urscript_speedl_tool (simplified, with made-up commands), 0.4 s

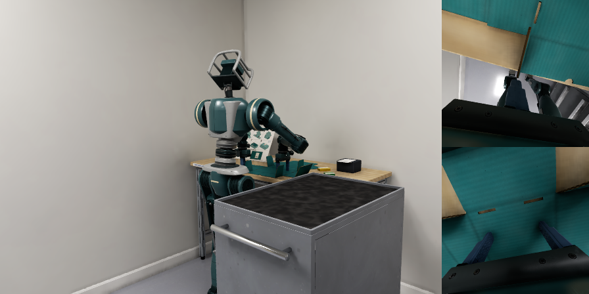R 404 519 2356, 0 100 0, -71 0 -71, 96. L 134 487 2373, 0 100 2, 70 1 -72, 0. Base. Camera 533, 0 14 99, 100 3 0

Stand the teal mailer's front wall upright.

right: speedl(in_tool([0.000, 0.000, 0.000, 0.00, 0.00, 0.00]), a=5)
right: rq_move(32)
left: speedl(in_tool([0.009, -0.001, 0.003, -0.01, 0.00, 0.00]), a=5)
left: rq_move(255)
set_base([0.000, 0.000, 0.000])
